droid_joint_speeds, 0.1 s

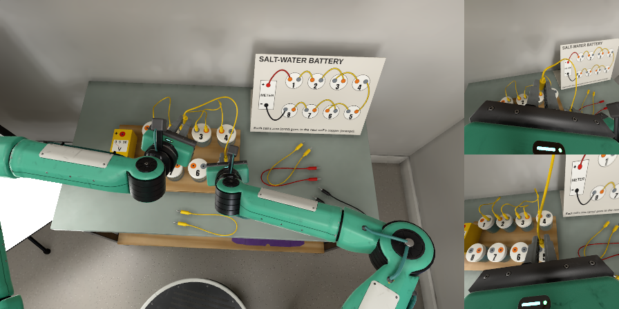R joints 88 26 -102 111 -146 65 84, 637 -1 209, 71 24 -66, 32 -95 0, 11. L joints 101 37 -95 123 -145 83 81, 636 104 381, 89 -3 -46, -10 -98 -15, 10. Torso joints 641. Base. Camera 309 -93 1062, 37 8 -93, 23 -97 1

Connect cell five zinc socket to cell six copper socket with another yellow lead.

[-0.24, -0.33, -0.08, -0.34, -0.23, 0.13, 0.27, 1.00, -0.30, 0.49, -0.01, 0.00, -0.27, -0.32, 0.25, 1.00, 0.000, 0.000, 0.000, 0.00]
